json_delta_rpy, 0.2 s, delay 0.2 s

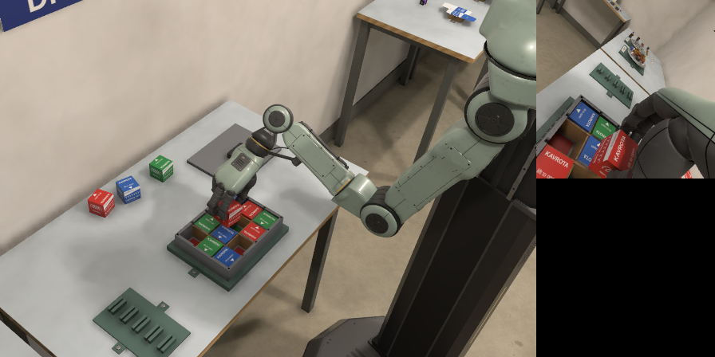R 369 -428 133, 13 -13 -98, 98 19 10, 45, tips 19 23 148, 31 87 150, 8 87 150, -13 51 68. Base. Camera 987 362 1189, -50 -53 -69, -78 62 9

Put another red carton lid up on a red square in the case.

{"arm": {"position": {"x": 0.6, "y": 17.5, "z": -4.5}, "rotation": {"roll": 0.1, "pitch": -0.3, "yaw": 0.6}, "grip": 0.26}}
